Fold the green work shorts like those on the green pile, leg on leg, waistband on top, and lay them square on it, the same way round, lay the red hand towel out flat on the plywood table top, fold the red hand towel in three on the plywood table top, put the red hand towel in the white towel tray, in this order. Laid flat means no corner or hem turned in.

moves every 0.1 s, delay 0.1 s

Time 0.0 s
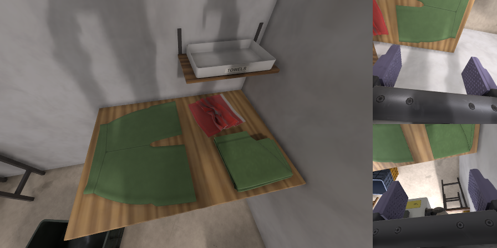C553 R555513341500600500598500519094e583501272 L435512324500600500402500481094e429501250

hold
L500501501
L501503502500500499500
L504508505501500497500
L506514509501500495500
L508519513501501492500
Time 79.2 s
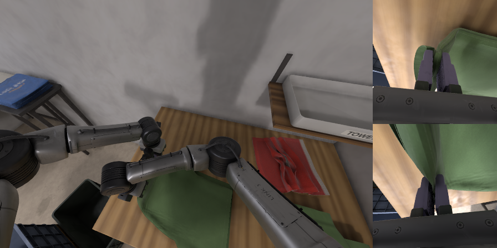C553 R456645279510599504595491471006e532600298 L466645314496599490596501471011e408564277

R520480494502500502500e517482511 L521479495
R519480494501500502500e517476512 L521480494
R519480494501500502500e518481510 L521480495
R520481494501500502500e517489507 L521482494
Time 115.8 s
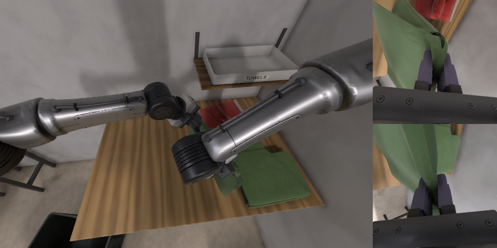C553 R530596291558574533564433537012e572521292 L509596330558574534564433537012e411550276

hold
hold
hold
hold
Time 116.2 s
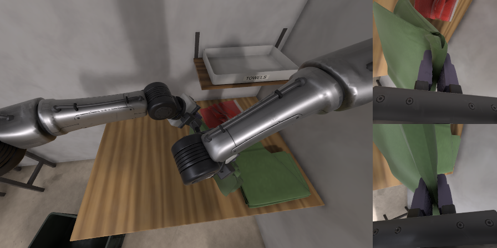C553 R530596291558574533564433537012e572521292 L509596330558574534564433537012e411550276

hold
hold
hold
hold
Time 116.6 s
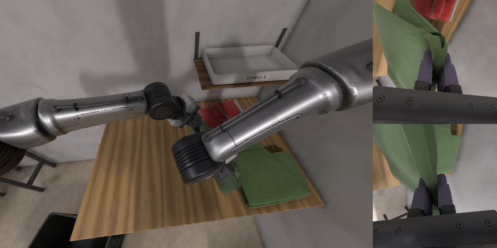C553 R530596291558574533564433537012e572521292 L509596330558574534564433537012e411550276

hold
hold
hold
hold
hold
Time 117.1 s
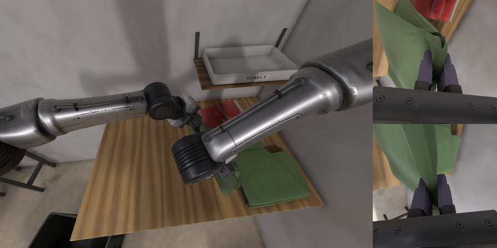C553 R530596291558574533564433537012e572521292 L509596330558574534564433537012e411550276

hold
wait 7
R499499501500499500500 L498500501 B500500498
R498499502 L496500501500499500500 B499500497
R496500502500499500500 L495500502 B498500495
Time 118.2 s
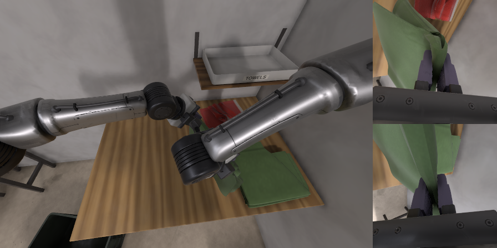C553 R530596292558574534564433537012e572521292 L508596330558574534564433538012e410550275

R495500502 L494500502500499500500 B498501494
R494500503500498500500 L492500502500498500500 B498501492
R493500505 L490499503500498500500 B498500491
R493500505500498500500 L490499503500498500500 B497500490
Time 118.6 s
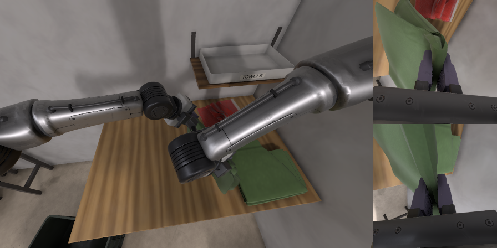C553 R527596293557574535563433539012e570521292 L505596331557574535563433539012e408550274

R492499505500497500500 L489500503500497500500 B496500488
R490500504500497500500 L486500503500497500500 B496500487
R489500505500497500500 L485500503500497500500e490497494 B496500486
R488499507500497500500 L484499504500497500500e490497494 B496500485
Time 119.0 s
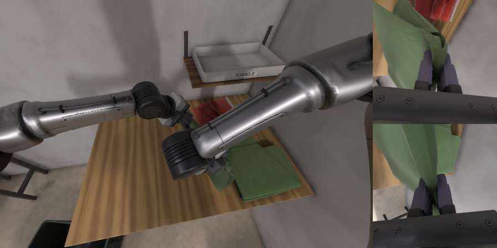C553 R523596295555574537562433541012e567522293 L499596332555574537562433542012e405550273

R487499507500497500500 L483499505500497500500e490498494 B495500483
R486500506500496500500 L481500504500497500500 B495500482
R485500506500496500500 L480499503501496500500 B494500481
R484500507500496500500 L479499503501496500500 B494500481
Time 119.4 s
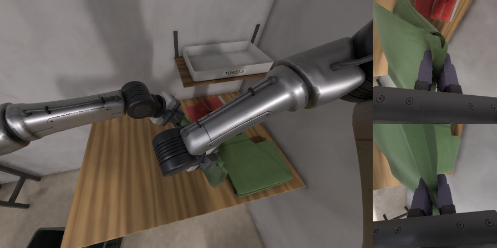C553 R517596298553574540559433545012e563523293 L491596334553574540559433545012e399550269

R483500507500496500500 L478500504500496500500 B494500480
R482499507500496500500 L477501503500495500500 B494499479
R482499507500495500500 L476499503500495500500 B493499478
R482500506500495500500 L476499503500496500500e486498489 B493500477
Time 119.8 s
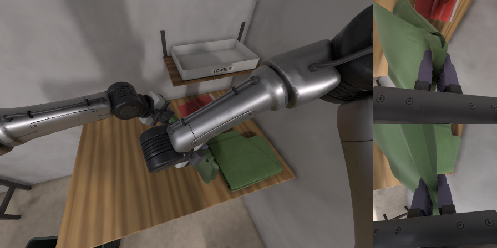C553 R509596302551574544556433549012e557524294 L481596335551574544556433549012e393550265

R480500506500495500500 L475500502500496500500e487498489 B493500477
R479499506500496500500 L474500501500495500500e486498488 B493499476
R479499506500496500500 L474499501500495500500 B493498476
R480500506500495500500 L474499501500495500500 B493499476
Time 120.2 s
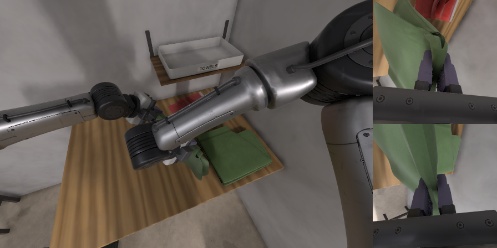C553 R500596304548574547553433552012e550525294 L470596336548574547553433552012e387550260

R479500505500495500500 L472500500500495500500 B493499476
R476500504501495500500 L471500499500495500500 B493498475
R478500504501495500500e483500497 L473499499500495500500 B493498475
R479500504500495500500 L474499498500495500500 B493499476
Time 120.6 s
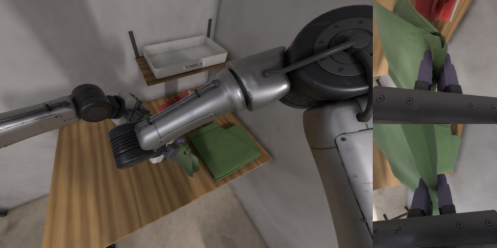C553 R489596306544574551548433556012e542527294 L456596335543574551548433557012e380551254

R478499503500495500500 L472500498500495500500 B493499476
R476500502500495500500 L471500497500495500500e487500484 B493498476
R478499502500495500500 L474499497500495500500e488498484 B493497476
R480499502500495500500 L475499496500495500500 B493497477
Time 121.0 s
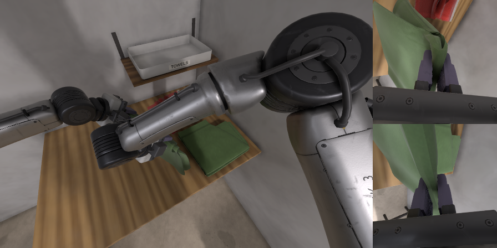C553 R481596307540574554544433560012e536528292 L446595334540574554544433560012e375551248

R479500501500495500500 L475500496500496500500 B493498478
R478500500500496500500 L474500495501496500500 B494498478
R479499500500496500500 L475499495501496500500 B494498479
R482499501500496500500 L478499496500496500500 B494498480
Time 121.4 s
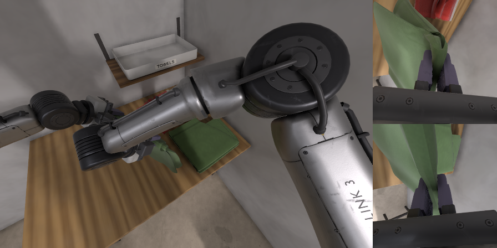C553 R471596308537574556540433563012e530530291 L435596332537574556540433562012e369553241

R482500500500496500500 L478500495500496500500 B495498481
R482500499500496500500 L479500494500496500500e492500486 B495498481
R482499499500496500500 L480499495500496500500e494498488 B496498482
R484500499500496500500 L481499495500496500500 B496498483
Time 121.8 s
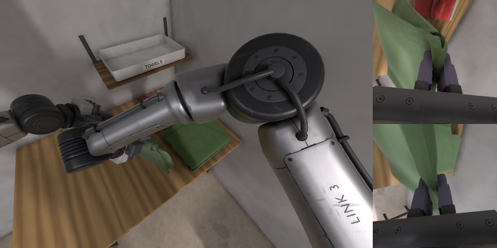C553 R463596307533575558536433565012e524532289 L426595330533574558536433565012e366553235

R486500499501497500500 L483500495500497500500 B496498485
R486500498501497500500e490500494 L484500495500497501500 B496498486
R488500498500498500500e491499494 L486500495 B496498487
R489499499500498500500 L487499496500498500500 B497498489
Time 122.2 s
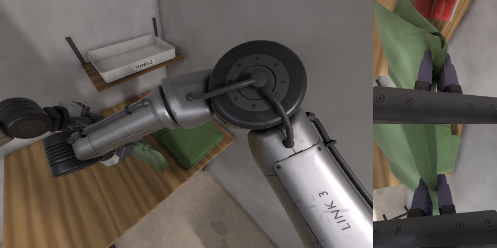C553 R458596307531574560534433566012e519532287 L419596327530575559534433566012e363554230

R490499499500498500500 L489499496500498500500 B498499490
R492499499500498500500 L490500497500498500500 B498499491
R492499499 L490500497 B498499492
R495500499500499500500 L494500498500499500500 B498499494
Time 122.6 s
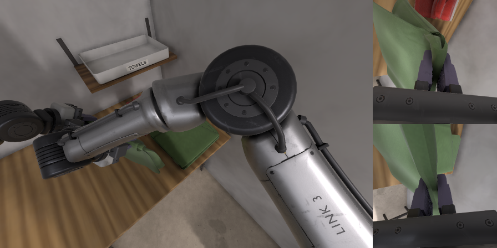C553 R454596306529574560532433567012e517533286 L414596326529574560532433567012e362556227

R496500499500499500500 L495499498 B499499496
L496499499501499500500 B499499497
R498500500
R499500500
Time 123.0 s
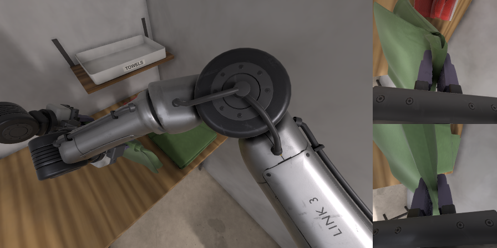C553 R452596306528574561531433567012e516534286 L413596325528574561531433567012e361556225

hold
hold
hold
hold
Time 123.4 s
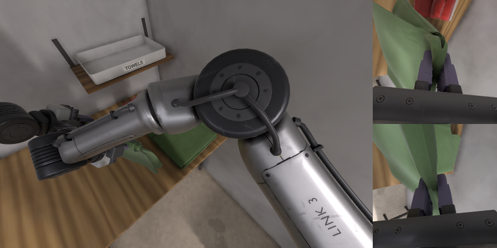C553 R452596306528574561531433567012e516534286 L413596325528574561531433567012e361556225

hold
hold
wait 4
R505499511501495500500 L502499505501495500500
R510499522501491499500 L505499510501491499500
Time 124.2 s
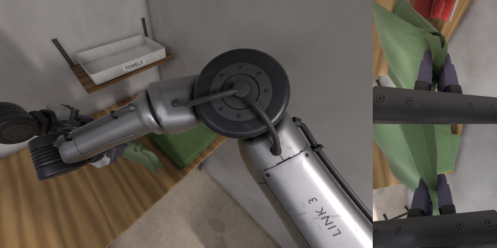C553 R452596306528574561531433568012e517533286 L413596325527574561531433567012e361556226

R513498528501490499500 L507498512501489499500
R513498527502489499500 L506499512502489500500
R512499526502489499500 L506499511502489500500
R511499526501490499500 L507499510501489499500
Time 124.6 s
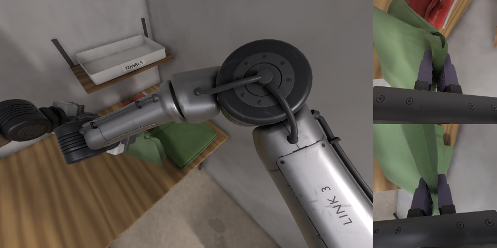C553 R458595318519572566519431570012e527533291 L416595330518572567519431570011e364554232

R511499527501490499500e519498507 L508498511502489500500
R511499527502490499500e519497506 L508498511502489500500
R511499527502490499500 L508499511502489500500
R510499527502490499500 L508499511502489500500
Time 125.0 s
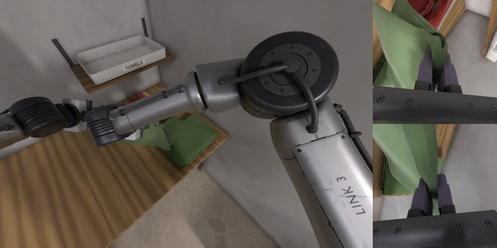C553 R463595331508571570505429571012e536532294 L420595336505571571505429570011e368553238

R510499527502490499500 L509499511502490500500
R510499527502490499500 L510500510501490500500
R510499527502490500500 L510500510501489500500e514494518
R510499527502491500500 L510499511502489500500
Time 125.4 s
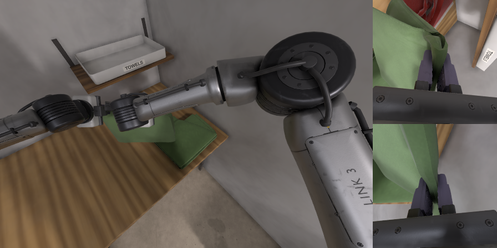C553 R467595342500569572495428569012e544534298 L423595340496569572495428569011e373551246

R510499528502490499500 L511499511502489501500
R509500528502490499500e517504504 L512500511502489501500
R509500529502490500500e516505504 L513500512502488500500
R509500530502489500500e517507505 L514500512502488500500
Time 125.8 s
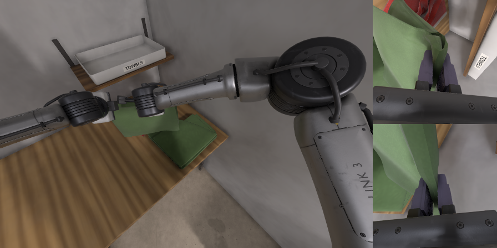C553 R471595354489567573484426565011e551537300 L428595345483567572484426565011e381550255

R510500531502488500500e516508505 L514500513502488501500
R509500531502488500500 L515500513502488501500
R508500530502489500500 L516501513502488501500
R508500530503490500500 L515500513502488501500
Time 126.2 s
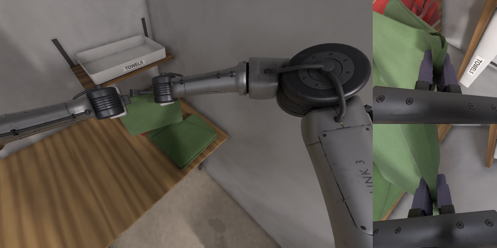C553 R475595367476565572473424560011e558541302 L435595350469565569473424559010e392550264

R508500528503490500500 L515500512501488501500
R507500526502490501500 L515500511501489501500
R507500524502491501500 L515501511502490501500e527498515
R507501522502493500500 L514501511502491501500e526498513
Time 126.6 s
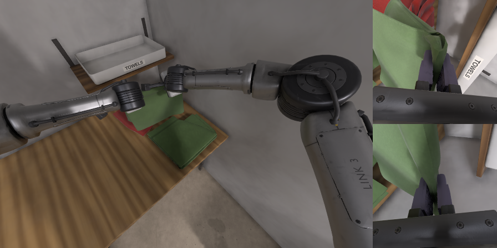C553 R478595379465563570465422552011e561546304 L441596355456563564464422552010e404550272

R506500519502494500500 L512500509501493501500e522501511
R505501516502495500500 L510501508501494501500
R505501513501496500500 L509501507501495501500
R505501511501496500500 L509501506501496501500
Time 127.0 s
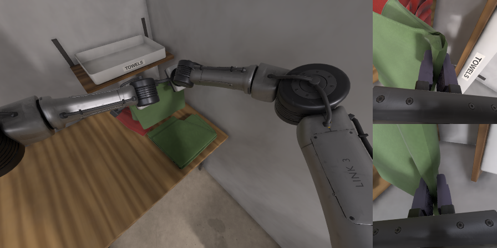C553 R481596387459561568460421547011e562550305 L447596359449561560460421547010e413551277

R504501509502497500500 L508501504501496500500
R504501508501498500500 L507502504500497500500
R503502507501498500500 L505502504500498501500
R503502506 L505501504
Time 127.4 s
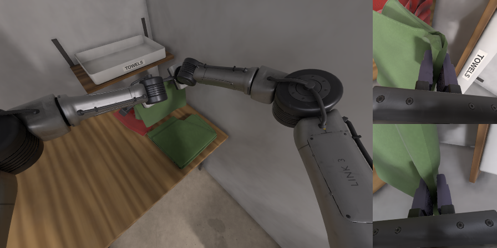C553 R483597391456560567458421544010e562553306 L450597362446561558458421544010e418553279

L503500502501499500500
hold
hold
hold
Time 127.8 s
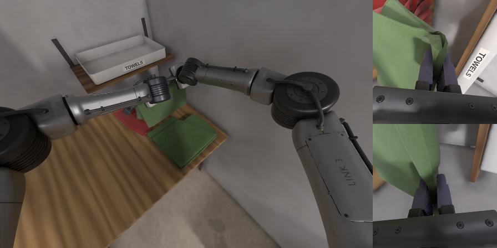C553 R483597392455560567458420543010e562554306 L451597362445560558458420543010e419553279

hold
hold
hold
Re504510502
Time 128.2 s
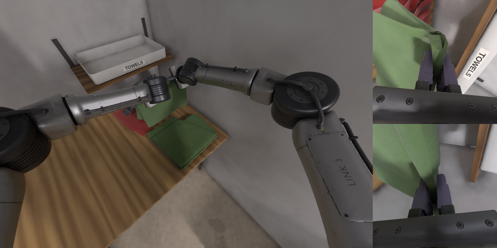C553 R483597392455560567458420543010e562554306 L451597362445560558458420543010e419553279

Re508520503
Re508523503 L500500500
Re507525502
Re503526503
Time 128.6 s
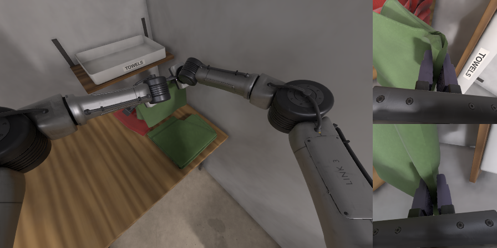C553 R483597392455560567458420543010e565564307 L451597362445560558458420543010e419553279

Re503525501
R500500501e501525501
Re499526500 Le499500500
Re497527499
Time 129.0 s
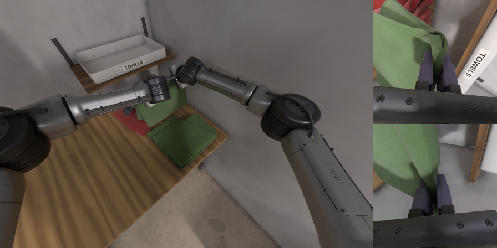C553 R483597392455560567458420544010e565574308 L451597362445560558458420543010e419553279

Re496526498
Re494524498
Re492524497
Re489524497
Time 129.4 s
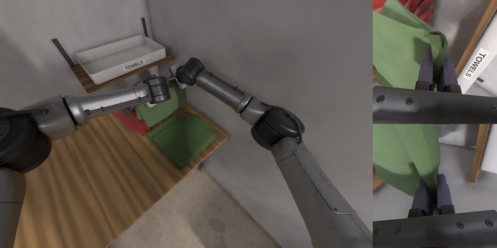C553 R483597392455560567458420543010e563585307 L451597362445560558458420543010e419553280

Re488523496
Re487522495
Re486520495
Re484520494
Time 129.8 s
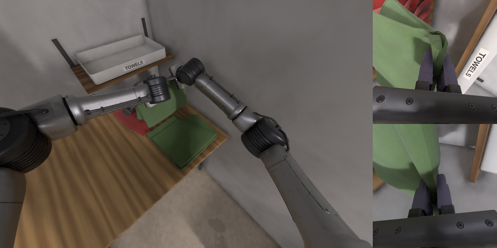C553 R483597392455560566458420543010e557595305 L451597362445560558458420543010e419554280

Re482519493
Re481518492
Re485512494
hold
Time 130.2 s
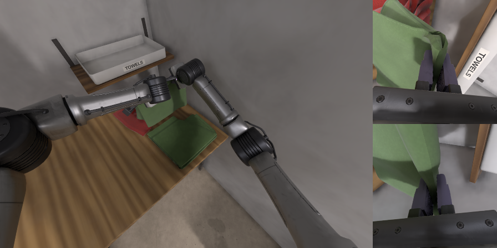C553 R483597392455560566458420544010e550602302 L451597362445560558458420543010e419553280

hold
hold
hold
hold
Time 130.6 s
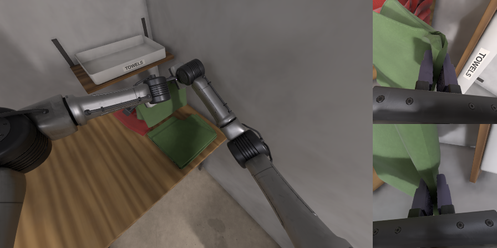C553 R483597392455560567458420543010e549602302 L451597362445560558458420543010e419554280

hold
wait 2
R504504495 L503504495
R507509491 L506509490
R509514489 L508513488
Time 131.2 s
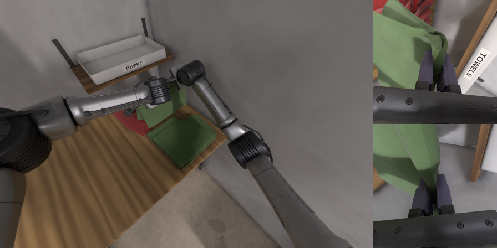C553 R485599390455560567458420543010e552606301 L452599360445560558458420543010e419554279

R509515489 L508515489
R509518490 L508518490e503505502
R509521491 L509520490
R509523490 L510522490
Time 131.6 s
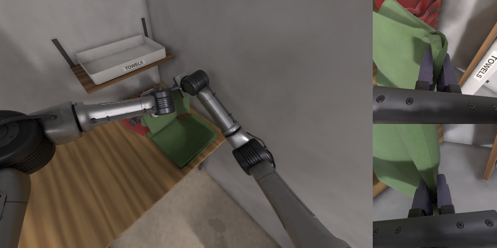C553 R489607385455560567458420543010e557614298 L456607356445560558458420543010e420557280

R509523489 L510523489
R510522489 L510521488
R510519489 L510519488
R511518489 L511518488
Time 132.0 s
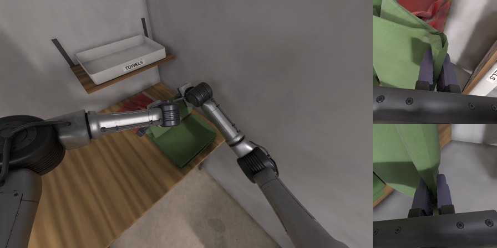C553 R493616380455560567458420543010e563622294 L461616350445560558458420543010e421562282

R512517488e512518488 L511517488499500500500
R512517487 L512517487e508507503
R513517486 L512516486e509505503
R513515487499500499500 L513515486
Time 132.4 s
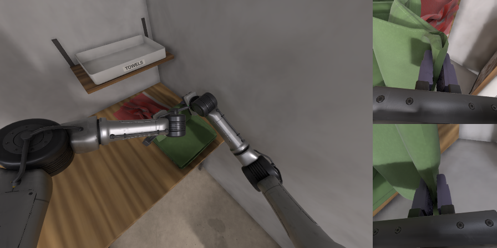C553 R498624374455560567458420543010e569629288 L466624345445561557458420544010e424565283

R513515487 L513516486499500499500
R512516487 L512516487
R511515488 L511514488
R507509493 L507509492
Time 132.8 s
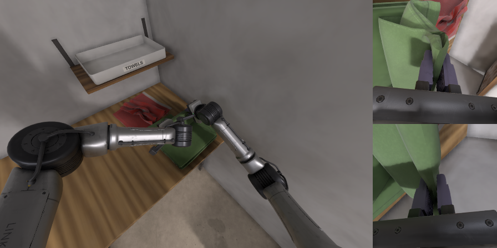C553 R503631369456561566457421544010e575634283 L471631339445562557457421544010e427570284

hold
hold
hold
hold
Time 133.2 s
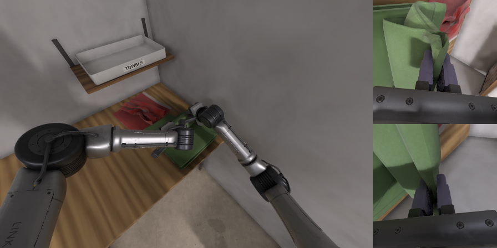C553 R504631368456561566457421544010e576635283 L472631338445561557457421544010e428570284

hold
R505507495 L505507494
R510514489499500499500 L510514489499500499500
R513518486 L513518486
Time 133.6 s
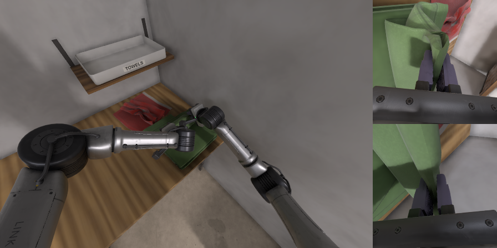C553 R506634366456561566457421545010e579636280 L474634336446562557457422545010e429572284

R513517486 L513517486499500499500
R512517488499500499500 L511516487
R511516488 L511516487499500499500
R511516488499500499500 L511516488
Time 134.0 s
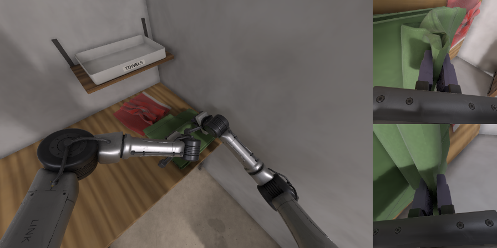C553 R511642360457562565456422545010e585640275 L479641330447563556456423546010e432578284

R512515488 L511516488e511510501
R511515488 L511514488499500500500e511507501
R510513489 L510512489
R509511490 L509511490
